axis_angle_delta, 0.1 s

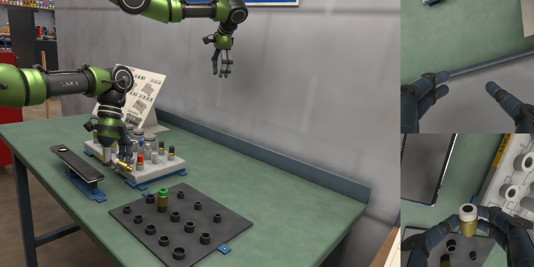R 379 -15 75, 21 19 -96, 47 84 27, 21, tips 0 -19 145, 12 19 146, -12 20 147. L 744 302 312, 0 0 -100, -17 99 0, 53, tips 0 36 146, 12 -34 147, -12 -34 147. Base. Camera 400 -798 440, 24 92 -32, 97 -22 9

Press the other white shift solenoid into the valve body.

right position: 0.0 1.9 0.7; rotation: 0.62 0.27 -0.74 11.4; gripper: 0.7; thumb: 0.0 1.5 -0.6; index: 0.0 -1.3 -0.5; middle: 0.0 -1.3 -0.4
left position: 0.0 0.0 0.0; rotation: -0.01 0.02 -1.00 0.1; gripper: 5.4; thumb: 0.0 0.1 0.0; index: 0.0 0.0 0.0; middle: 0.0 -0.1 0.0
base: 0.0 0.0 0.0
